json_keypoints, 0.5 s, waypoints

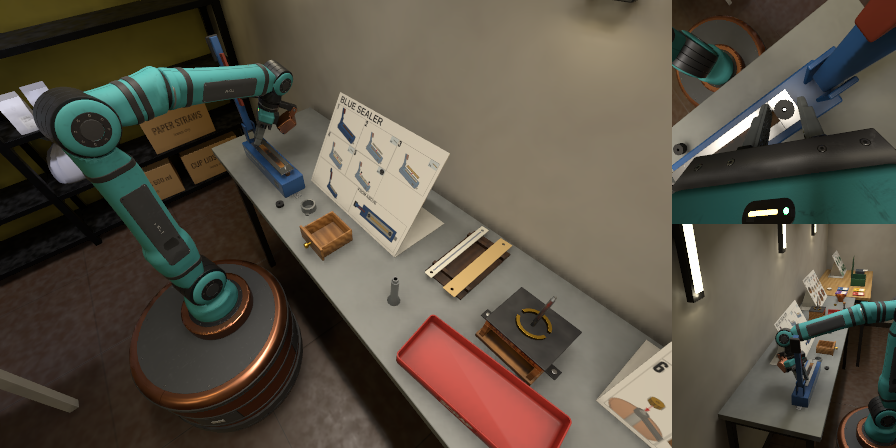R 508 71 98, -37 33 -87, 67 74 0, 36. Base. Camera -87 -796 710, 50 46 -74, 60 -80 -9
{"arm": {"points": [552.3, 31.8, 201.8, 488.8, 50.4, 97.8, 526.4, 92.2, 97.6]}, "base": [0.0, 0.0, 0.000]}

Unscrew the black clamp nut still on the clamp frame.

{"arm": {"points": [476.5, 17.5, 202.8, 479.6, 83.5, 98.8, 529.3, 57.4, 98.8]}, "base": [0.0, 0.1, 0.000]}
